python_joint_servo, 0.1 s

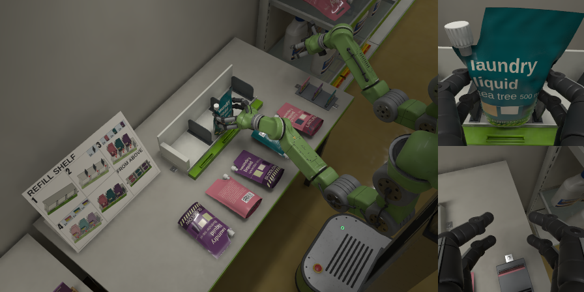R joints 15 -7 64 64 27 -92 117, 660 -354 998, 68 -19 -71, -26 -97 0, 46, tips 19 -30 147, 18 31 147, -18 31 147, -18 -30 147. L joints -15 -9 54 57 -16 -38 126, 731 86 964, 95 -1 -31, -1 -100 0, 77, tips 18 47 147, 18 -46 147, -18 -47 147, -18 46 147. Torso joints 690. Base. Camera 147 899 2195, 34 -45 -83, -80 -60 0
right.servo_j([0.263, -0.116, 1.118, 1.120, 0.472, -1.598, 2.045])
right.gripper.move(0.046)
right.move_thumb(0.019, -0.030, 0.147)
right.move_index(0.018, 0.031, 0.147)
right.move_middle(-0.018, 0.031, 0.147)
right.move_ring(-0.018, -0.030, 0.147)
left.servo_j([-0.258, -0.162, 0.944, 0.995, -0.273, -0.662, 2.197])
left.gripper.move(0.077)
left.move_thumb(0.018, 0.047, 0.147)
left.move_index(0.018, -0.046, 0.147)
left.move_middle(-0.018, -0.047, 0.147)
left.move_ring(-0.018, 0.046, 0.147)
torso.move(0.690)
base.move(0.000, 0.000, 0.000)

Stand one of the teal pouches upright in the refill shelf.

right.servo_j([0.265, -0.119, 1.120, 1.122, 0.474, -1.599, 2.044])
right.move_thumb(0.019, -0.031, 0.147)
right.move_index(0.018, 0.032, 0.147)
right.move_middle(-0.018, 0.031, 0.146)
right.move_ring(-0.018, -0.031, 0.147)
left.servo_j([-0.229, 0.035, 0.848, 0.844, -0.277, -0.594, 2.169])
left.gripper.move(0.062)
left.move_thumb(0.018, 0.044, 0.147)
left.move_index(0.018, -0.042, 0.147)
left.move_middle(-0.018, -0.043, 0.147)
left.move_ring(-0.018, 0.042, 0.147)
